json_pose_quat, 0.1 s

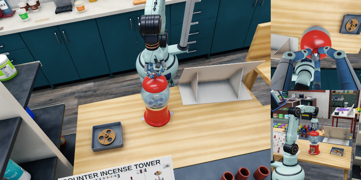R 394 -125 344, -1 0 -100, -49 -87 0, 28, tips 0 -22 146, 21 4 145, -17 16 146. Base. Camera 1083 -255 939, -71 3 -70, 16 98 -12
{"arm": {"position": [0.394, -0.125, 0.344], "rotation": [0.000, -0.968, 0.253, 0.005], "gripper": 0.028, "thumb": [0.000, -0.022, 0.146], "index": [0.021, 0.004, 0.145], "middle": [-0.017, 0.016, 0.146]}, "base": [0.000, 0.000, 0.000]}

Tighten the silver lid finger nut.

{"arm": {"position": [0.394, -0.124, 0.344], "rotation": [0.000, -0.967, 0.253, 0.005], "gripper": 0.083, "thumb": [0.000, -0.050, 0.146], "index": [0.045, 0.025, 0.146], "middle": [-0.043, 0.025, 0.146]}}
